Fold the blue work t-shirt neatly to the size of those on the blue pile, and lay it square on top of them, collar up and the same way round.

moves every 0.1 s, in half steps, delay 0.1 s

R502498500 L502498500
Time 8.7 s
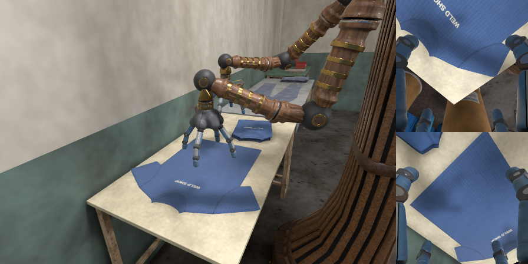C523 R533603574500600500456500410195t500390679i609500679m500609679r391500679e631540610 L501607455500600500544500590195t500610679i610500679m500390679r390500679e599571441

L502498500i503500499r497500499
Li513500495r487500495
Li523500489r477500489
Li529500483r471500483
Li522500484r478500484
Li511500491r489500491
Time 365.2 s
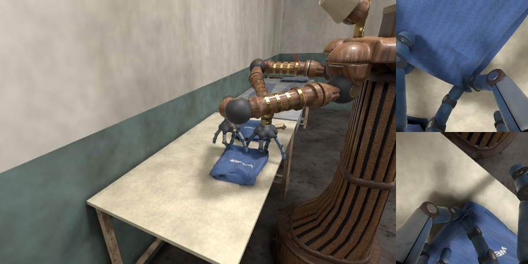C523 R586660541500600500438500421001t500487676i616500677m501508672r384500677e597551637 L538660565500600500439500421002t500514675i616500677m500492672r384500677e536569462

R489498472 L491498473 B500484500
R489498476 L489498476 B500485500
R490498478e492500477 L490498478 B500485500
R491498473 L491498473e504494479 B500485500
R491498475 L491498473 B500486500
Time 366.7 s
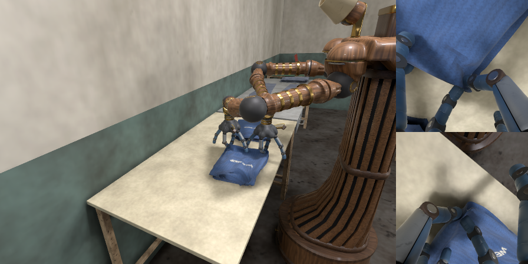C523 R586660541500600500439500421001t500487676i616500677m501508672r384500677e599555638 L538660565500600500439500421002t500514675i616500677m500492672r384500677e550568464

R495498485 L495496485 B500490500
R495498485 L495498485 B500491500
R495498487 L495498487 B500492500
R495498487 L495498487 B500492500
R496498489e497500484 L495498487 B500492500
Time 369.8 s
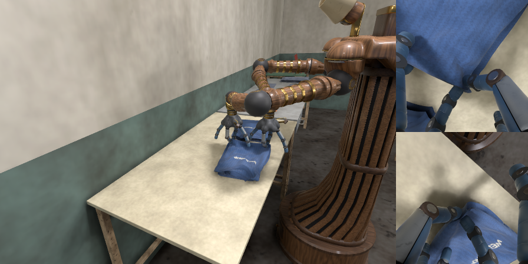C523 R592654552499600500442499418001t500487676i616500677m500508672r384500677e605550652 L543653574499600500442500418002t500514675i616500677m501492672r384500677e555564473

R523484545500496498500 L521484537500496500500
R521482545 L517480537500496500500e487488539
R521486545502496500500 L518486539e487492541
R519486545 L516486540500498500500
R517488546500498500500 L516486542500496500500
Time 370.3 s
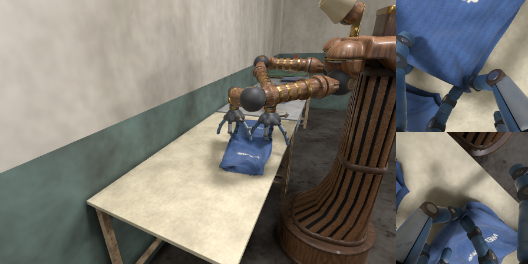C523 R598650565499600500445500416001t500487676i616500677m500508672r384500677e610546664 L548650584500600500445500417002t500514675i616500677m501492672r384500677e552562483

R517490548500498498500e523486545 L516488544
R518490550 L516490544500498500500
R517492548500498500500 L514490544
R517494546500496500500 L514492544500498502500e492496544
R517496546 L516496544e493496548
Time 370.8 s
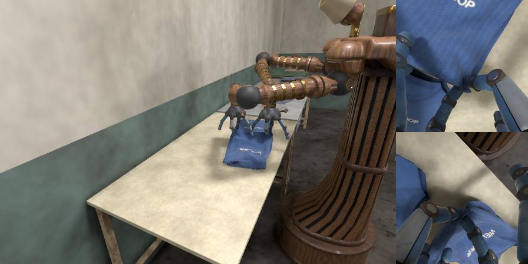C523 R602648578500600499447499415001t500487676i616500677m500508672r384500677e617543676 L552647596500600500447500415002t500514675i616500677m501492672r384500677e549562494

R517498546 L516498544500498500500
R517500546 L516498544
R517498546 L516498544
R517498546e529490537 L516498544
R517498546e532488539 L516498544
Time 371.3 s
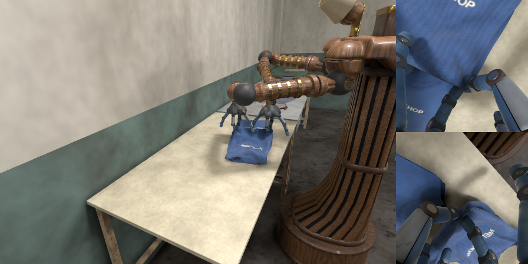C523 R607648590500600499448499415001t500487676i616500677m500508672r384500677e625541688 L556647608500600500448499415002t500514675i616500677m501492672r384500677e548563507

R517498546e531492535 L516498544
R515500546 L517498546
R515500546 L517498546502500502500
R517500546 L516500544e502502544
R516498544502498500500 L514498544
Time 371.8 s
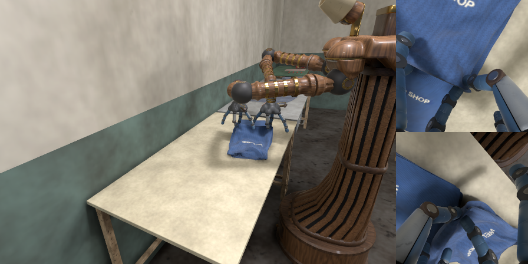C523 R610648603500600499448499415001t500487676i616500677m500508672r384500677e635538698 L560647621499600500448500415002t500514675i616500677m501492672r384500677e549564519

R516498544 L514498544500498500500
R514500544e539490535 L516498544
R514500544e538488529 L517498546
R514498544e540490531 L514498544
R516498544500500500500e545494532 L516498544
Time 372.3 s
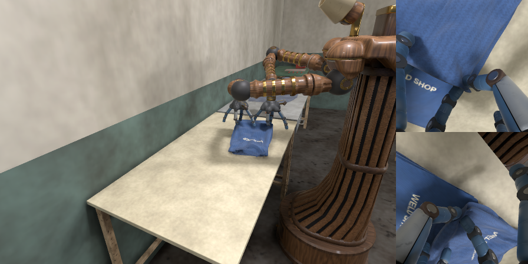C523 R614648616500600500449500414001t500487676i616500677m500508672r384500677e646535707 L564647634499600500449499414002t500514675i616500677m501492672r384500677e550564533

R516500544e544494530 L516500544
R514502544e544494530 L514500544
R514504542e542496527 L514502542
R514504542e541496525 L516504542
R514504542e543496524 L514504542
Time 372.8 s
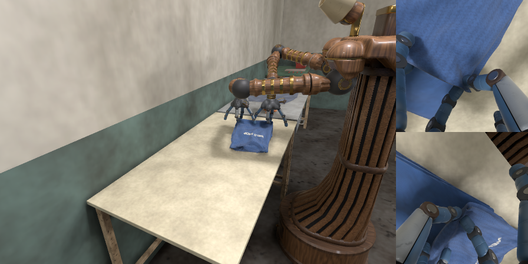C523 R619648628500600499449499414001t500487676i616500677m500508672r384500677e659533715 L568648646500600499449499414002t500514675i616500677m501492672r384500677e554565545

R516506542e543498522 L514504542
R516508542e540498519 L514506542
R514506542 L514506542
R514506542 L514508542
R514508542 L514508542
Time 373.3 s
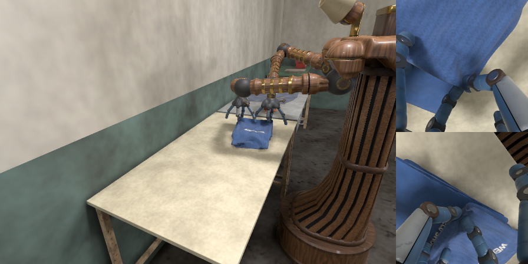C523 R622650641500600499449499414001t500487676i616500677m500508672r384500677e672532721 L572650659499600499449499414002t500514675i616500677m501492672r384500677e559567558

R514508542 L516506542e523506547
R514508542 L516506540e523502545
R514508542 L514508540e525506544
R516508540 L514508540e527510544
R513508536 L513508538e526508542
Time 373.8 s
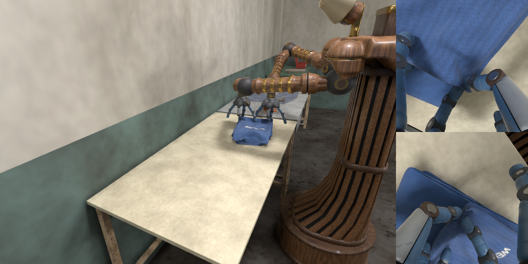C523 R626653653500600499449499414001t500487676i616500677m500508672r384500677e684532725 L575653671500600499449499414002t500514675i616500677m501492672r384500677e566568570

R510508533 L512508532
R510506529 L509506527
R511504524 L508504523
R508504519e515496503 L507504517
R505504513 L507502513
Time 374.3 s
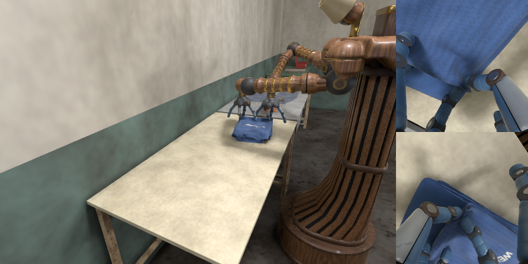C523 R629656662500600499449499414001t500487676i616500677m500508672r384500677e692531726 L578655680499600499449499414002t500514675i616500677m501492672r384500677e571570577

R503502507 L504500509
R503500504 L503500504
hold
R502498498
L502498498
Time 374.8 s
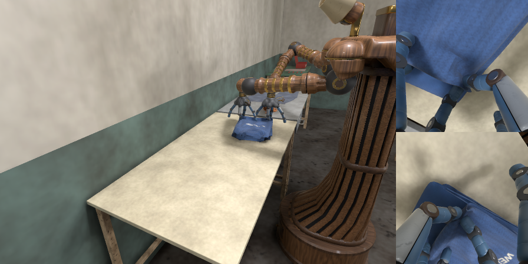C523 R630656664500600499449500414001t500487676i616500677m500508672r384500677e693531727 L579656682499600500449499414002t500514675i616500677m501492672r384500677e572570578

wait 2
R502496498 L502494498
R502492498 L502492498
R502488500 L502488498
R500484502 L500484498
R500480502500498500500 L500478500500498500500
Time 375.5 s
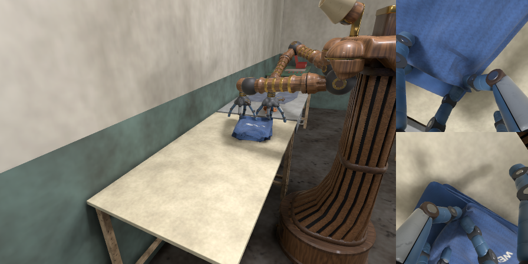C523 R630655664500600500449500414001t500487676i616500677m500508672r384500677e694529726 L579654682499600500449499414002t500514675i616500677m501492672r384500677e572569578

R503478504 L500476500
R503478506 L502476500500498500500
R501480506500498500500 L502478502
R501482506 L500480502500498500500
R501482508500498500500e519504504 L500482502
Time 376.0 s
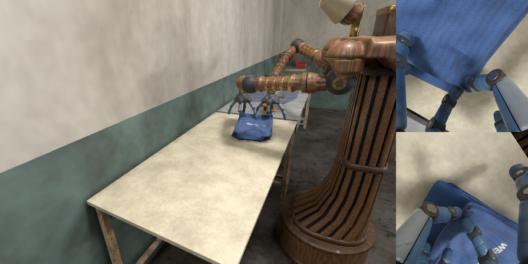C523 R630649666500600499450499413001t500487676i616500677m500508672r384500677e697525726 L579648683499600500450499413002t500514675i616500677m501492672r384500677e572567579

R504482509e526516507 L503482504500498500500
R504482511502498500500e524516508 L503482506e510488512
R504482511502496502500 L503482507500498500500
R504484511 L501482508502496500500
R502488512500498500500 L501486506
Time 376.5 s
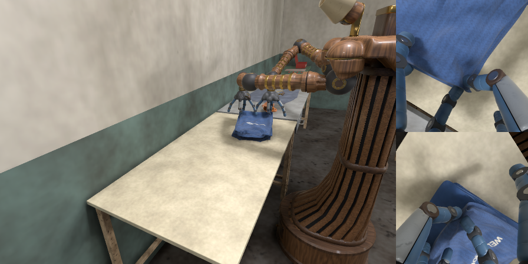C523 R631645670500600500452500412001t500487676i616500677m500508672r384500677e704526727 L579644685499600500452499412002t500514675i616500677m501492672r384500677e573564581

R502490510 L501490506500498500500
R503492506 L503492504
R503494504 L504494501
hold
hold
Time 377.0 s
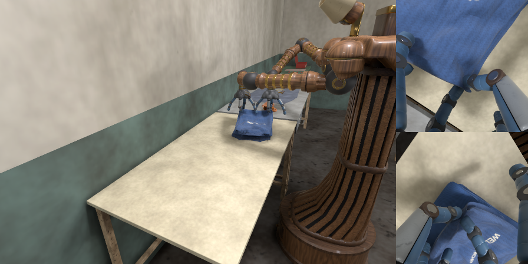C523 R631643673500600500453500412001t500487676i616500677m500508672r384500677e707524727 L580642687500600500453499412002t500514675i616500677m501492672r384500677e574563583

hold
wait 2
R502498500
R502498502 L502498500
R505500503500498500500 L502500502
R505502507 L503502504500498500500
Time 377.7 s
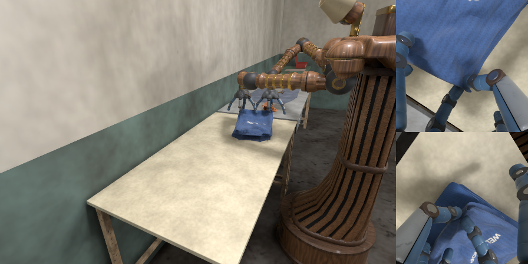C523 R631643673500600500453500412001t500487676i616500677m500508672r384500677e707524727 L580642687500600500453500412002t500514675i616500677m501492672r384500677e575564583

R506504509 L505504505
R506506511500498500500 L505506507500498502500
R506510511 L506510509
R506512509 L505512507
R503516507 L505518505
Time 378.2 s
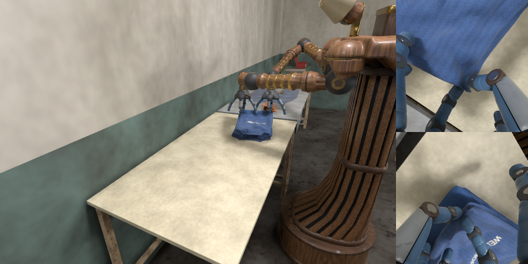C523 R633645677500600499455499411001t500487676i616500677m500508672r384500677e710526727 L581645690499600499454499411002t500514675i616500677m501492672r384500677e578565586

R503522506 L503522506
R503526506e493518503 L503526507
R503528506 L503526507502500500500
R505526505 L503526504
R503524504 L502524502e513508514
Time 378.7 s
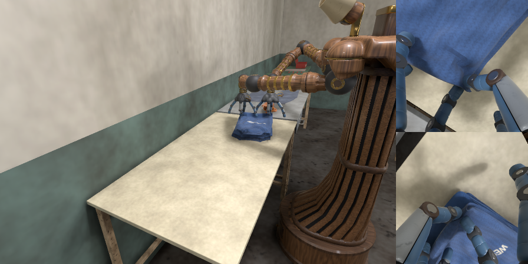C523 R633653679500600499454499411001t500487676i616500677m500508672r384500677e710531728 L581652693499600500454500411002t500514675i616500677m501492672r384500677e580570588

R503524504 L502524502e515510515
R503522504 L503522504
R502518502 L504518501
R502514502 L502514500
R502510500 L502508498
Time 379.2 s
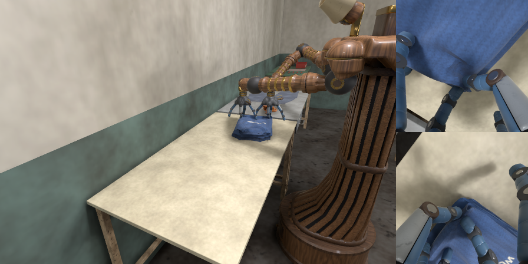C523 R634659680500600499454499411001t500487676i616500677m500508672r384500677e710536729 L582659694499600500454500411002t500514675i616500677m501492672r384500677e583572590

R502506498 L502506498
hold
hold
hold
R502502502t500516489i503500498m500482487r496500498 L502502500t500486491i503500498m499518488r496500498
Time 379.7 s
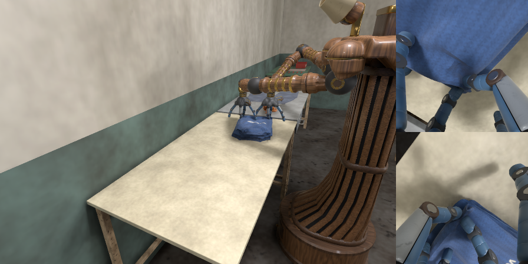C523 R634660680500600499455499411001t500487676i616500677m500507672r384500677e710537730 L582659694499600500454500411002t500514675i616500677m501492672r384500677e583573590

Rt500506496i516500492m500495497r484500491 Lt500496497i515500492m499504497r485500492
R503502504t500490502i524500485m500515505r483500491 L504502501t500511503i522500487m499485505r478500487
R503500504t500491503i521500486m500514507r479500487 L505500503t500509504i520500487m499485507r480500487
R505498503t500486503i514500489m499522507r484500488 Lt500516505i516500488m500478507r486500490
R502498502t500493502i509500493m499520508r489500491 L502500500t500513504i510500492m500488504r491500493
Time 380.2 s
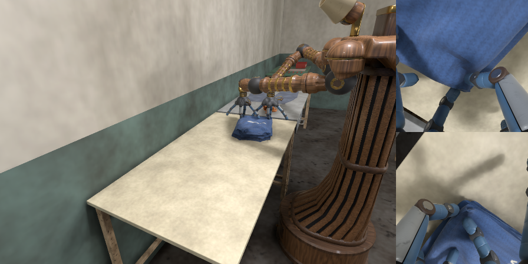C523 R635659682500600499454499411020t500476679i641500661m500515674r360500663e711536729 L582659695499600500454500411025t500521677i640500662m500476678r360500662e584573592

R502500500t500492500m499526507r494500494 L502500500t500518504m500490501r494500495
Rt500493500m500529506r497500497 L500500498t500520503m500494499
R499496496m500529506 L499496496t500518502m500496499
R499490494m500527506 L501490496t500514502
R499480494m500521505 L501478496t500508502
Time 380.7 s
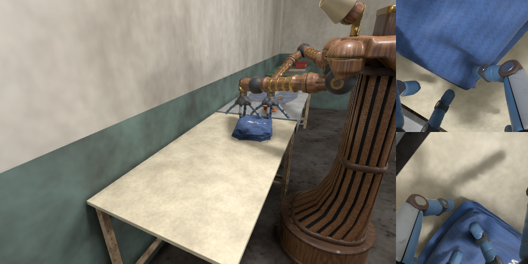C523 R635658683500600499454499411056t500466679i646500657m500541679r354500657e712535729 L582658696499600500454500411058t500543679i646500658m500466679r355500658e584572592

R501470496m499513504e499474494 L502466498t500502501
R504464497m499504502 L502462498t500494500
R502462498m500490499 L504462497t500490499
R502462498m500484497 L502462498t500491499e506482511
R500464500m501485497 L502464498e506478511
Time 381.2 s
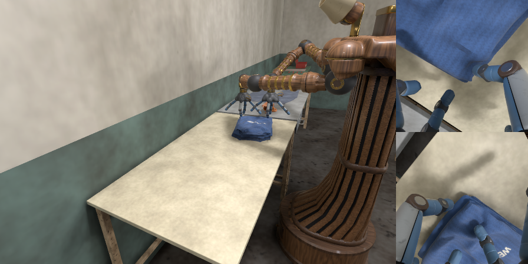C523 R635649682500600500454499411059t500465679i646500657m500544681r354500657e714527727 L582649696499600500454500411052t500537679i646500658m500466679r355500658e583567591

R500464500 L502464498
R502466498 L502466498
R501474496e510498498 L500472498
R502484498e511514502 L502484498
Re505516503 L502492498
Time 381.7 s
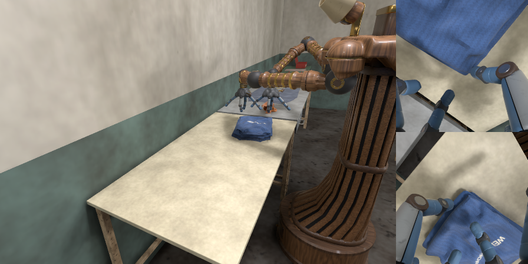C523 R635641683500600500455499411051t500465679i646500657m500536679r354500657e717524726 L583641696499600500454500411050t500535679i646500658m500466679r355500658e582563591

R500498498
Rm500499500
hold
hold
hold
R502498498 L500496492
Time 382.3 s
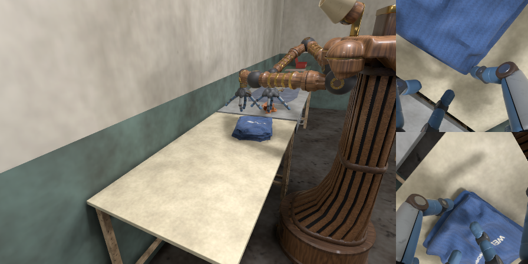C523 R635641683500600499454499411050t500466679i646500657m500535679r354500657e717524727 L583641696499600500454500411050t500535679i646500658m500466679r355500658e583563591

L498492488
L492488481
L491482475
L489476465
L486472456e472486471
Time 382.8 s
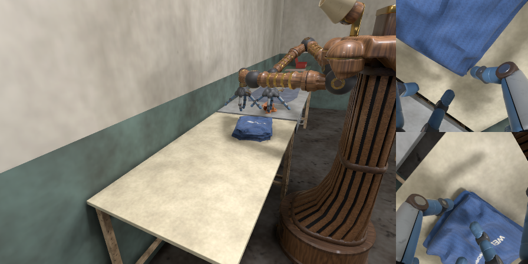C523 R635641683500600499454499411050t500466679i646500657m500535679r354500657e717524727 L580638691499600500454500411050t500535679i646500658m500466679r355500658e577562586

Re496504501 L482470446e466482462
L481472441e463484456
L478478437e465496454
Re496500501 L477480435e466492449
L481488432e465494446
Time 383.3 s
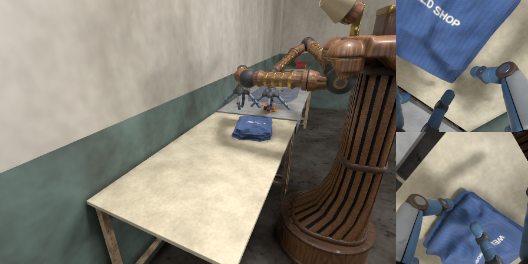C523 R635641683500600499454499411050t500466679i646500657m500535679r354500657e717524727 L574631675498600501454500411050t500535679i646500658m500466679r355500658e565557570

L483492430e469502443
L484492426e468498441
L487492423
L491494420
L493496418
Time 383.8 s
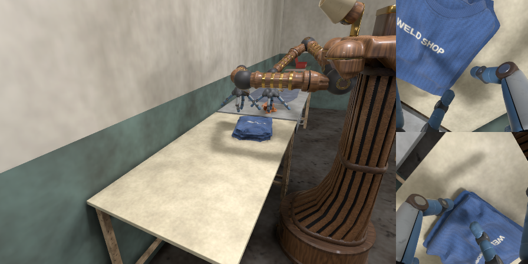C523 R635641683500600499454499411050t500466679i646500657m500535679r354500657e717524726 L570629655498600501454500411050t500535679i646500658m500466679r355500658e555556551

L494496416e477500431
L498496413e480494428
L499496409e482500424
L501496408e485504423
L502496414e489502429
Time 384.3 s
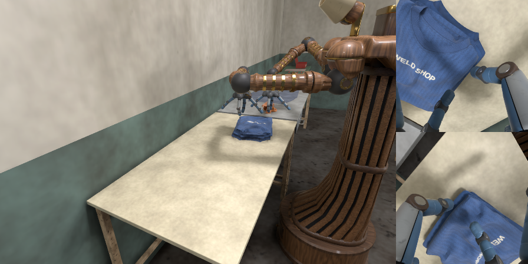C523 R635641683500600499454499411050t500466679i646500657m500535679r354500657e717524727 L569628631498600501454500411050t500535679i646500658m500466679r355500658e549555528

L502498422e494500436
L502500436e496500448
L503500451e497502462
L502498467e500498478
L502498479e500500488
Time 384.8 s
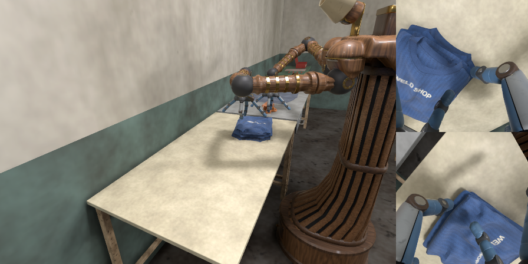C523 R635641683500600499454499411050t500466679i646500657m500535679r354500657e717524727 L569628615499600501455500411050t500535679i646500658m500466679r355500658e548555513

L502500487
hold
hold
L502498498
Rt500498500m500502500 Lt500502500m500497500
R502496500t500492500m500507500 L501496494t500508500m500491500
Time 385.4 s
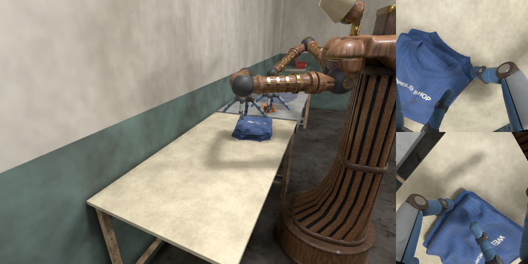C523 R635641683500600499454499411050t500465679i646500657m500535679r354500657e717524727 L569628614499600500454500411051t500535679i646500658m500465679r355500658e548555512

R503492504t500487500m500513500 L499496486t500513500m500486500
R505486507t500484500m500516500 L497492476t500516500m500483500
R508482509t500483500m500518500e516500497 L498490466t500517499m500483500
R511478514t500483500m500518500e529514501 L497486454t500516499m500483500
R514472522e539526503 L495484444t500511500
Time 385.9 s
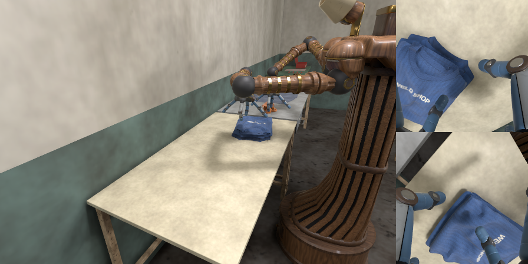C523 R636638686500600499455499411097t500441679i646500657m500558679r354500657e723524726 L568626607499600500454500411098t500559679i646500658m500442679r355500658e548554504

R515468524e536512499 L495482440
R515470524 L496482436
R513468524 L494482436e510490443
R515468524 L492482436e513486442
R513470526 L494482436e515488440
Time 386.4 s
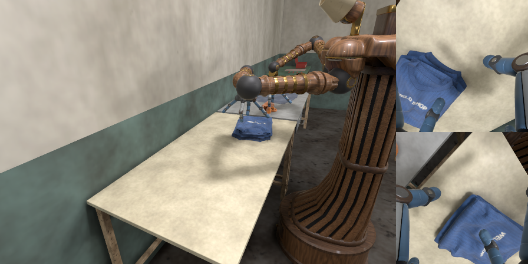C523 R640629693500600499455499411109t500435679i646500657m500564679r354500657e733522724 L566621590499600501454500411109t500565679i646500658m500436679r354500658e551551487

R515470524e530512496 L496482436e517494442
R515466526e531524502 L494478436e517490442
R515470526e526518499 L494482436e520494443
R515470524 L494482436e523494441
R513468524 L494482436e524492446
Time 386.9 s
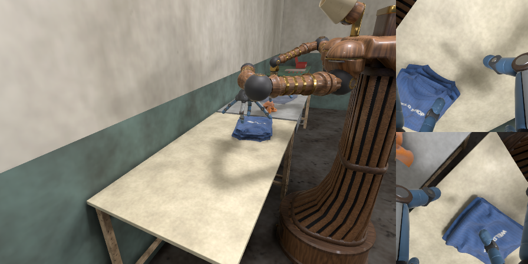C523 R644621701500600499455499411109t500435679i646500657m500564679r354500657e743524722 L564616573499600501454500411109t500565679i646500658m500436679r354500658e557549468

R513470524 L494482438e525496448
R512472522 L495484444e525494450
R512476518 L495488452
R509480513 L497490464
R506488509 L499492476
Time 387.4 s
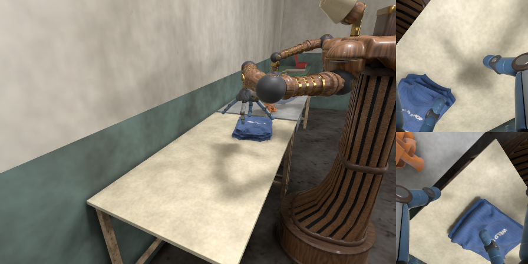C523 R647614706500600499455499411109t500435679i646500657m500564679r354500657e749521719 L562613559499600501454500411109t500565679i646500658m500436679r354500658e563548454

R505492505 L499496484
L500498492
hold
hold
hold
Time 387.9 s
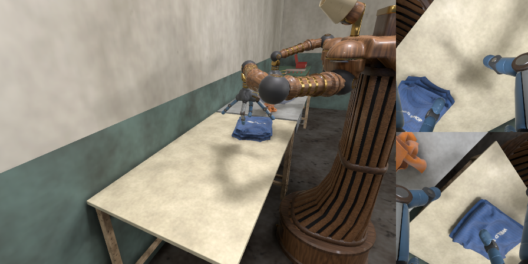C523 R647613707500600499454499411109t500435679i646500657m500564679r354500657e749521719 L562612557499600500454500411109t500565679i646500658m500436679r354500658e564548453

hold
hold
hold
hold
hold
